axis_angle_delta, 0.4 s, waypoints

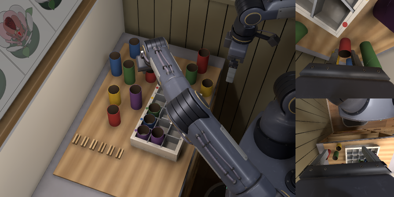R 260 -213 261, 0 0 -100, 1 100 0, 110. L 553 -258 66, 20 -34 -92, 85 52 0, 40. Base. Camera 235 605 1183, 21 -54 -82, -94 -34 -1

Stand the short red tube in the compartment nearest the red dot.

right position: 0.0 0.0 0.0
left position: -4.8 4.3 7.8; rotation: -0.13 -0.99 0.01 0.2; gripper: 3.4
base: 0.0 0.0 0.0
